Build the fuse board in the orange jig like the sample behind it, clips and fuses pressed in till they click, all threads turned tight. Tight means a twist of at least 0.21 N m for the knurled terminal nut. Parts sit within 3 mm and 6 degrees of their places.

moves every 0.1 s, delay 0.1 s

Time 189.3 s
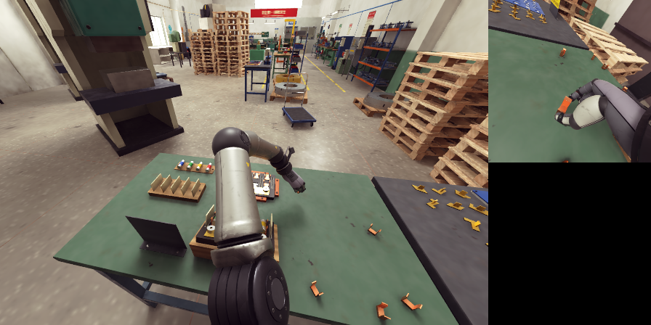C538 R555633371529592525558503419013t513522605i512556605m506538552r492536546e490553329 E420538

R436492527499469504500e476482485
R436492527498468504500e478485486
R437493528498468504500e482488488
R439501527497469503500e485495492
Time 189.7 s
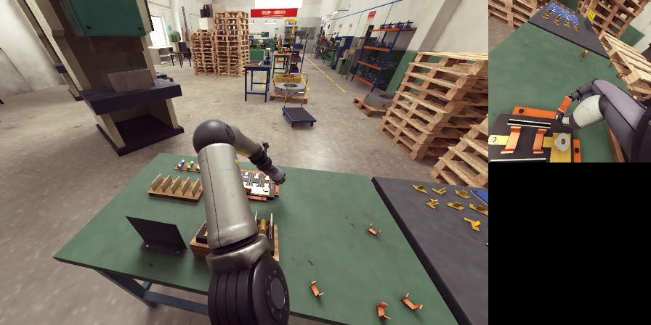C538 R533631381514594532583506445013t513522605i512556605m506538552r492536546e482546324 E420538

R442511526498471503500
R455521520498477502500
R468526514499484502500
R484521507
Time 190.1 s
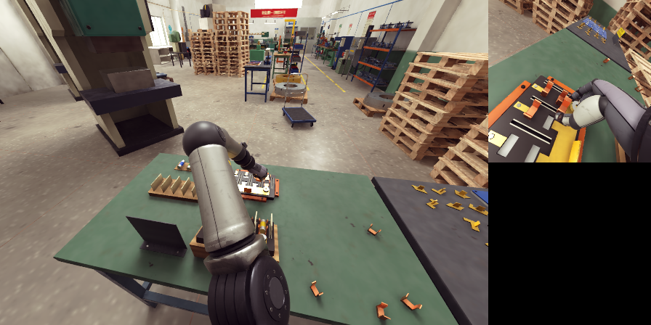C538 R515635389502595531596507473013t513522605i512556605m506538552r492536546e477546322 E420538

R493512502
hold
hold
hold
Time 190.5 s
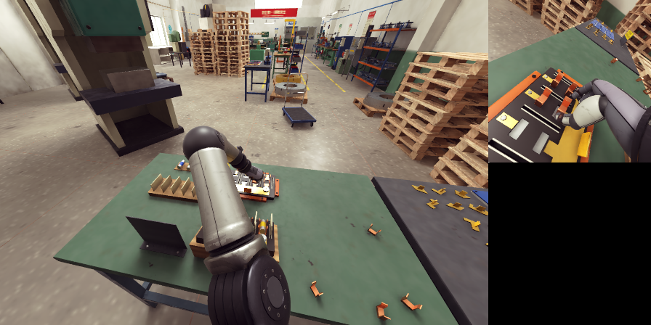C538 R512640390500595531597508477013t513522605i512556605m506538552r492536546e476550323 E420538

hold
hold
hold
R501499499500499500500
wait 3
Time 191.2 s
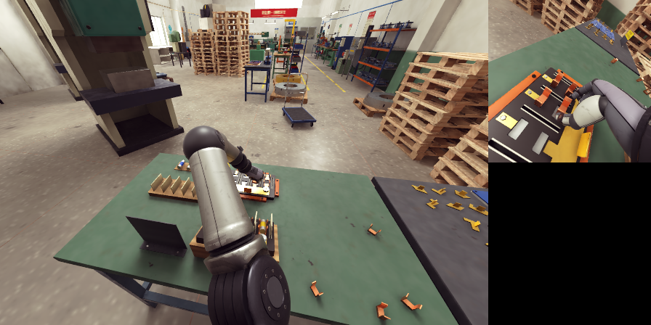C538 R512640390499595531597508478013t513522605i512556605m506538552r492536546e476550323 E420538

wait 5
R500501500501499500500
R501503501501497500500
R501505500
R501506500
